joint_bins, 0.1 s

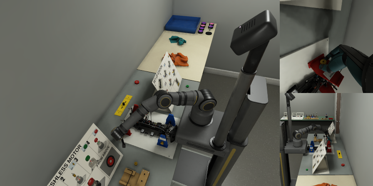R joints -29 69 23 56 116 -80 -137, 506 225 48, -27 -71 -65, 92 -1 -38, 7, tips 13 25 105, 13 52 106, 5 37 55. Torso joints 584. Base. Camera 74 822 1066, 32 -66 -68, -92 -39 -6

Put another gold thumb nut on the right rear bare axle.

126 122 124 141 122 133 144 0 128 128 128 128 128 128 128 128 128 128 128 128 128
